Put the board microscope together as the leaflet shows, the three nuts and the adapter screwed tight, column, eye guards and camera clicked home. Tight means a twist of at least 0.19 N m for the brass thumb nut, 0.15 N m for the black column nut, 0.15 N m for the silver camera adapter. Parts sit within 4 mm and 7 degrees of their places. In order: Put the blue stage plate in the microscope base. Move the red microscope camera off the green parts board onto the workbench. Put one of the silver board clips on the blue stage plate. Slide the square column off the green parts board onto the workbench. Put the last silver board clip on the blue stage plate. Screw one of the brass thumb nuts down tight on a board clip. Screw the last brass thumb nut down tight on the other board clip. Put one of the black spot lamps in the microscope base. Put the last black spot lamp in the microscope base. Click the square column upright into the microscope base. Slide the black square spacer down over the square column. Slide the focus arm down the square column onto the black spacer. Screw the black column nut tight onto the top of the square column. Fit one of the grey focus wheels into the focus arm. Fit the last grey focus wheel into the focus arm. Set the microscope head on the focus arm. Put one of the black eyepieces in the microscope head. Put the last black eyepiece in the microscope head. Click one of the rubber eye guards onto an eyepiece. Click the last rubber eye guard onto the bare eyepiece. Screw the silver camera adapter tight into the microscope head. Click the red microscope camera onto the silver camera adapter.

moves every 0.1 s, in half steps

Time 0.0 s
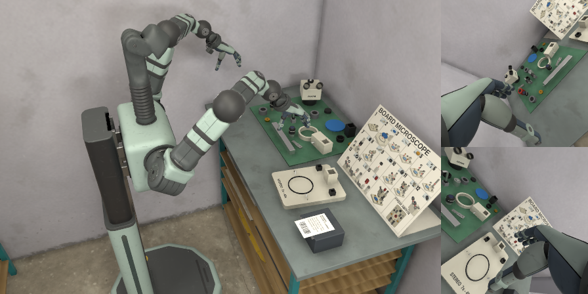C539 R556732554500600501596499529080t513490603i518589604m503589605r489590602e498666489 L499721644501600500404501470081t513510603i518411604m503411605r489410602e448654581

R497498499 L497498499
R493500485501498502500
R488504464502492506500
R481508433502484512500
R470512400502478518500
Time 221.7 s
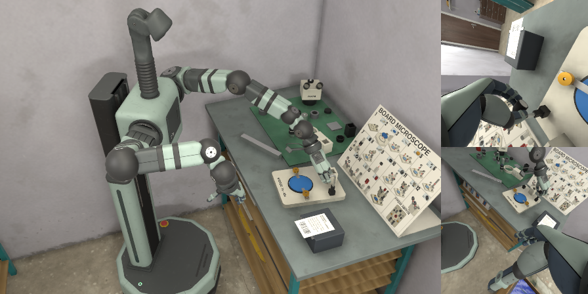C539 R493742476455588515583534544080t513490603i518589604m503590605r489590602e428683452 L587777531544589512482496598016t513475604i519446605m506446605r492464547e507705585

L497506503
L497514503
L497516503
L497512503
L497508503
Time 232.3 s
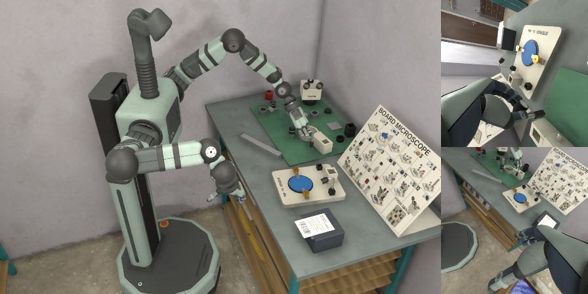C539 R493742476455588515583534544080t513490603i518589604m503590605r489590602e428683452 L577771588545588512480496598016t512476604i519447605m505446605r492464547e504679616

L518492393496506501500
L515494409497506503500
L508502441t501480493r500499500
L502512468
L501510489
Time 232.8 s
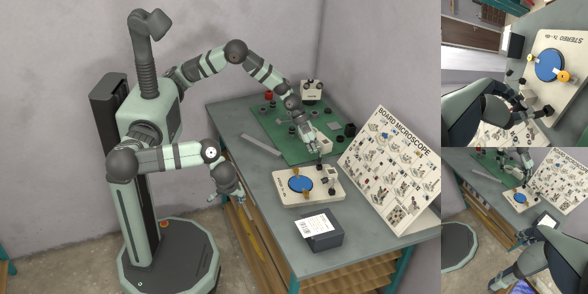C539 R493742476455588515583534544080t513490603i518589604m503590605r489590602e428683452 L581772567544589510484497599016t511476604i519447605m505446605r492464546e506685605

L500504500497500499500
L499498503
hold
hold
hold
L497498505
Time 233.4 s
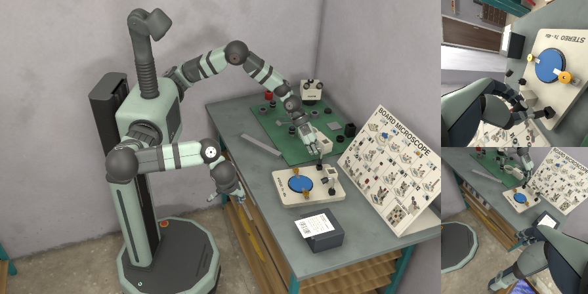C539 R493742476455588515583534544080t513490603i518589604m503590605r489590602e428683452 L581773566544589509484498599016t511476604i519447605m505446605r492463547e506685605

hold
hold
hold
L499506503499500503500
L499512504499498503500
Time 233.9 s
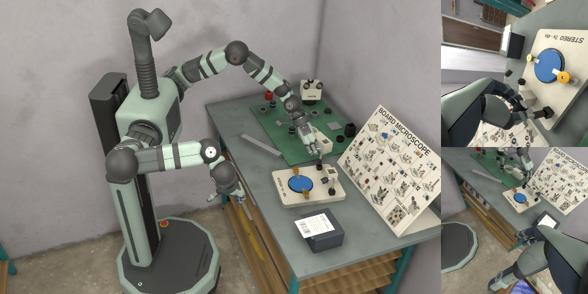C539 R493742476455588515583534544080t513490603i518589604m503590605r489590602e428683452 L581774567543590509484498599016t511476604i519447605m505446605r492463547e507686605

hold
L499502503
hold
hold
L498498501497498499500
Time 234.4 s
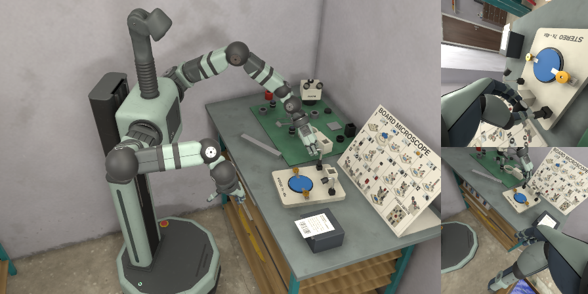C539 R493742476455588515583534544080t513490603i518589604m503590605r489590602e428683452 L581774567543590509483499598016t511476604i519447605m505446605r492463547e507687605

L498500501
L498502501
L498506501
L499508503
L499506503
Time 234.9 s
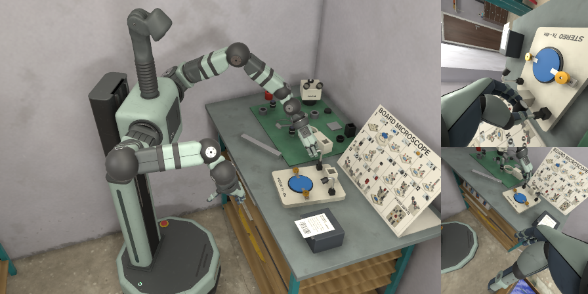C539 R493742476455588515583534544080t513490603i518589604m503590605r489590602e428683452 L581776567543590509482499598016t511476604i519447605m505446605r492463547e508688605

hold
hold
hold
L497508503
L499516503
L499518503
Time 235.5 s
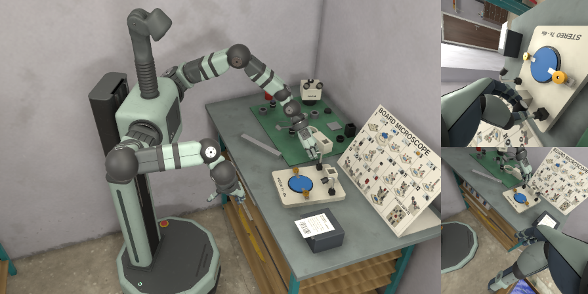C539 R493742476455588515583534544080t513490603i518589604m503590605r489590602e428683452 L581778567543590508482499598016t511476604i519447605m505446605r492463547e508689605

L499514503
L496508501
hold
L499502503t503480493
hold
Lt502485496i500508498m500507498
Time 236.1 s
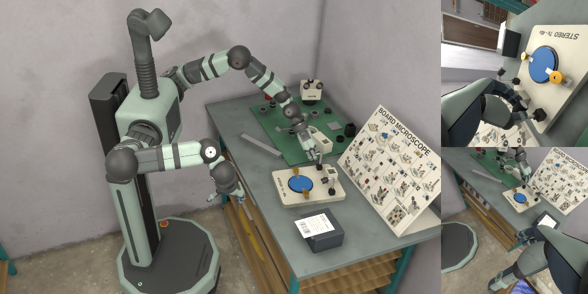C539 R493742476455588515583534544080t513490603i518589604m503590605r489590602e428683452 L581780566543590508482499598016t511476604i519447605m505446605r492463547e509690605

L499500503t501495499i500503499m500502499
L497500503t499500500i499500500m500499500
L497500503t499500500i499499500
Lt500500499m500499500
Lt500501500i500499500m500499500
Lt500503500i500497500m500497500
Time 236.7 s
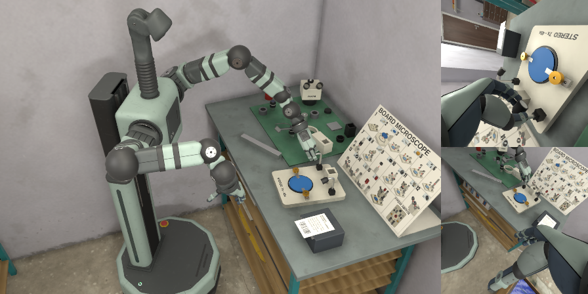C539 R493742476455588515583534544080t513490603i518589604m503590605r489590602e428683452 L580780567543590509482499598021t511478604i519445605m505444605r492463547e509690605

Lt501506500i500493500m500494500r500501502
L496496501r500502505
L492486501i501496500r500502506
L487476500t501501500r500502505
L487474500m500499500r500501504
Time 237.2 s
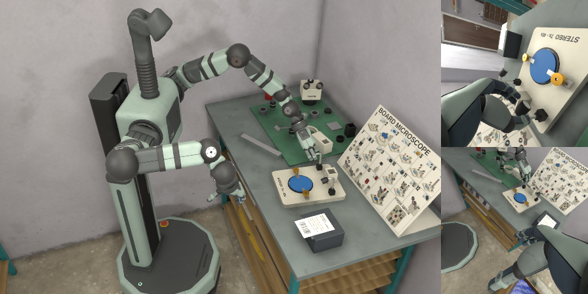C539 R493742476455588515583534544080t513490603i518589604m503590605r489590602e428683452 L579778566543590508482499598033t512484604i520438605m505439605r492466552e508688605

L487478500
L492486501r500500502
hold
hold
hold
hold
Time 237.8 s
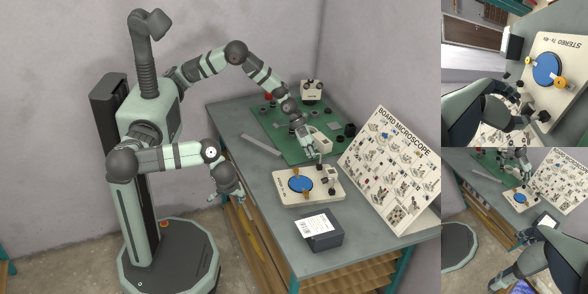C539 R493742476455588515583534544080t513490603i518589604m503590605r489590602e428683452 L578775566543590508482499598033t512484604i520438605m505438605r492466555e506685605

Lt500503501i500496501m500498501r500500501
Lt500511502i499487502m500492502r500501511
Lt500520500i498478500m499482501r499491533
Lt501522498i498479498m499480500r497461545
Lt501517498i498486497m499481499r498446534
Lr499459514
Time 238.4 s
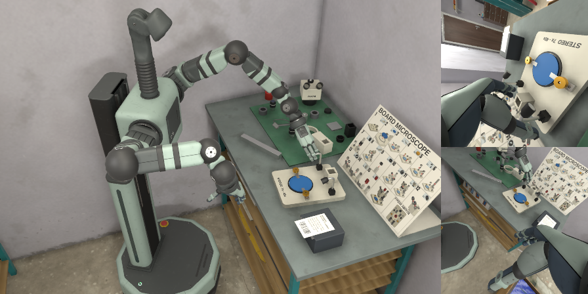C539 R493742476455588515583534544080t513490603i518589604m503590605r489590602e428683452 L578775566543590508482499598075t513504604i518415606m504419607r490447598e506685605

Lm499494499r500476499
Lr500490498
L496498506t500494501i500502500m500501499r500498499
L485498518498506501500t500491501i500505501m500505500r500505500
L469498533498516501500t499489501i500508501m500508500r500509500
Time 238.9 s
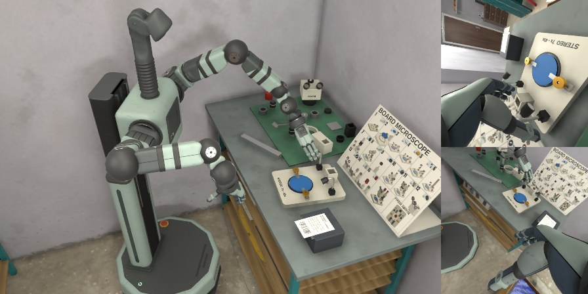C539 R493742476455588515583534544080t513490603i518589604m503590605r489590602e428683452 L577775567543590507484500599080t513505604i517414605m503412605r490414602e506684606

L445498558501530502500t499489500i500509500m500510500r500511500e497482551
L424498579501542504500t500489500i500510500m500511500r500511500
L413498589499548504500t500489500i500510500m500511500r500511500
L408498593499550504500t500493500i500511500m500511500r500511500
L408500594501552504500t500493500i500505500m500510500r500504500
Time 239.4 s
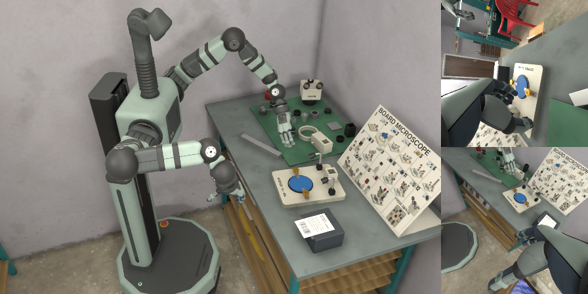C539 R493742476455588515583534544080t513490603i518589604m503590605r489590602e428683452 L557775587541591492521499598048t513489605i517430605m503429605r490431603e504679622

L408504594502552506500t500496500i500505500m500505500r500504500
L413518589500548506500t500499500i500501500m500500499
L421538580499544504500t500495500i500505500m500501500
L435556565501536504500t500501500i500501500
L451562549501528504500t500497500i500502500m500501500
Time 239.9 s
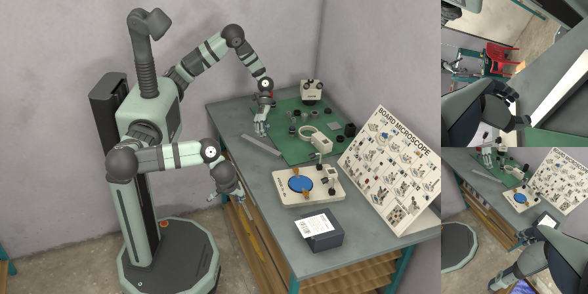C539 R493742476455588515583534544080t513490603i518589604m503590605r489590602e428683452 L535782608532592477559500581037t513484605i517435605m503434605r490435603e505682632

L465550536501520502500t500501500m500502500
L476534524501512502500
L487516511
L495504504
hold
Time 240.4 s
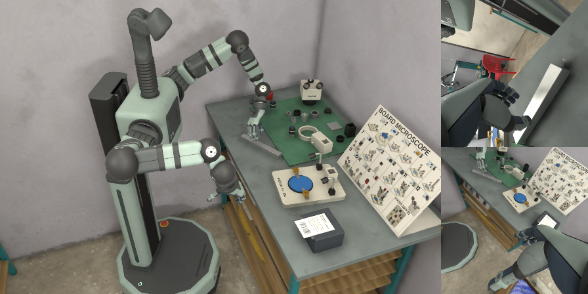C539 R493742476455588515583534544080t513490603i518589604m503590605r489590602e428683452 L530791613528593474567501574037t513485605i517436605m504436605r490435603e508688633

hold
hold
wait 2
L499500498
hold
hold
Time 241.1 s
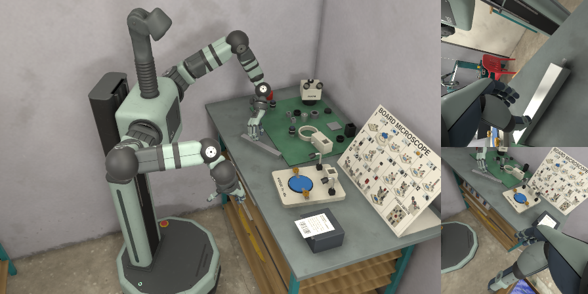C539 R493742476455588515583534544080t513490603i518589604m503590605r489590602e428683452 L530791613528593474567501575037t513485605i517436605m504436605r490435603e508688633

hold
L498512501501502497500
L497528499
L497540499501502497500
L497544499501502496500
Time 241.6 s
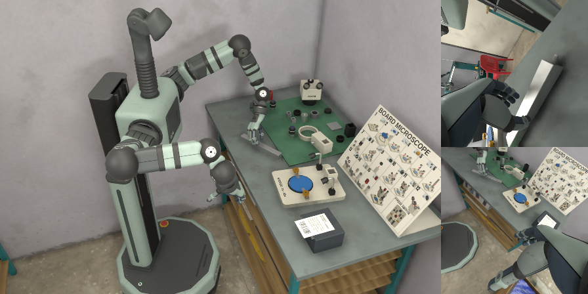C539 R493742476455588515583534544080t513490603i518589604m503590605r489590602e428683452 L530797613529592475568499573037t513485605i517436605m504436605r490435603e510692632

L497538499
L498528501
L499514503502500499500
hold
hold
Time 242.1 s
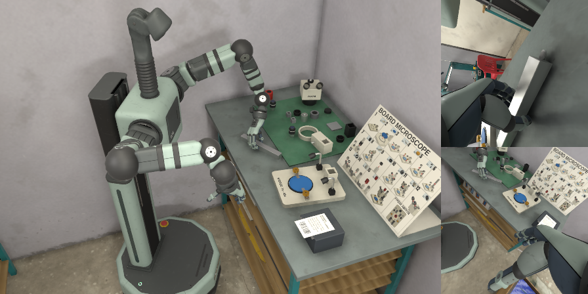C539 R493742476455588515583534544080t513490603i518589604m503590605r489590602e428683452 L530803612530592475568497573037t513485605i517436605m504436605r490435603e512697632

L498500501
Lt500498500i501502500m500502500r500502500
Lt500495500i501505500m500505500r500506500
hold
Lt500495500i500505500m500505500r500506500
Lt500496500i500505500m500505500r500506500
Lt500496500i500505500m500505500r500506500
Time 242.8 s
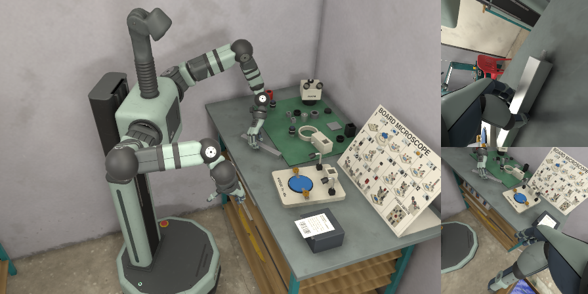C539 R493742476455588515583534544080t513490603i518589604m503590605r489590602e428683452 L530802612530592475568498573026t513480605i518440605m504443605r490443603e512697632

Lt500500499i500506500m500505500r500506500
Lt500501500i500506500m499500500r500501499
Li500506500m500499500
hold
L499498503t501487497i500507498m500505499r500502500
L501488502t502475492i499514495m500509497r500503499
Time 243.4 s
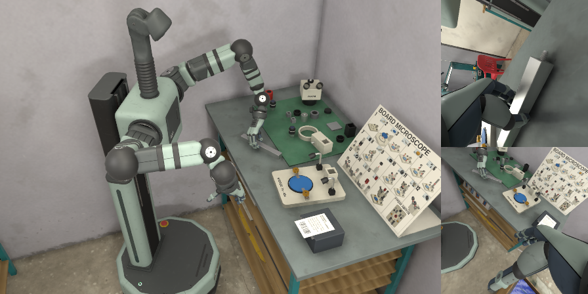C539 R493742476455588515583534544080t513490603i518589604m503590605r489590602e428683452 L530802612530592475568498573022t513480605i518446606m503445605r489446602e512697632

L501476502t503472489i499516493m500509496
L498466501t502476491i499514494m501507497r500504499
L496462499t502474490i500516494m501508497
L496462499t502472489i500518493
L498468501t502470487i500519492m500509496r501504499
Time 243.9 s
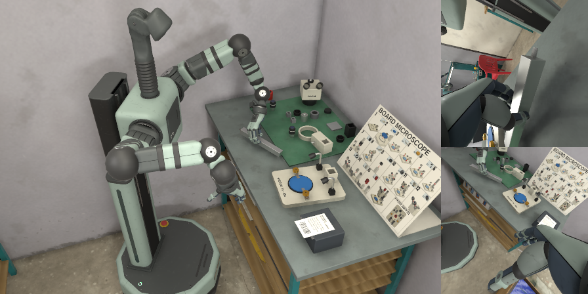C539 R493742476455588515583535544080t513490603i518589604m503590605r489590602e428683452 L530796612530592475568497573019t514478604i518446605m504446605r489447602e510691631

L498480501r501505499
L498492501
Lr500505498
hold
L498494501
